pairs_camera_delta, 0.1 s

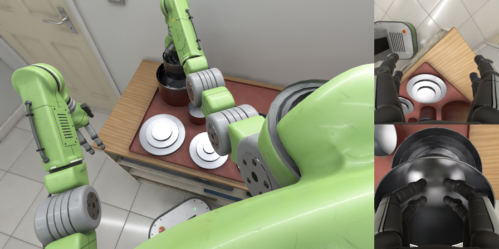R -42 -271 792, 0 50 87, -93 -32 18, 27, tips 18 -24 147, 18 19 146, -18 20 147, -18 -27 147. L -346 27 629, 0 50 87, -50 -75 43, 126, tips 18 74 147, 18 -74 147, -18 -74 147, -18 74 147. Base. Head -30 60. Camera 740, 0 -50 -87

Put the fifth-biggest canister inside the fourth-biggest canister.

R: position x=-2 y=+6 z=+12 grip=+26 thumb thumb_x=+0 thumb_y=-13 thumb_z=+0 index index_x=+0 index_y=+12 index_z=+1 middle middle_x=+0 middle_y=+12 middle_z=+0 ring ring_x=+0 ring_y=-7 ring_z=+0 | L: position x=+0 y=+0 z=+0 rotation rx=+0.0 ry=+0.0 rz=+0.1 | base forward=+0 left=+0 turn_left=+0.0
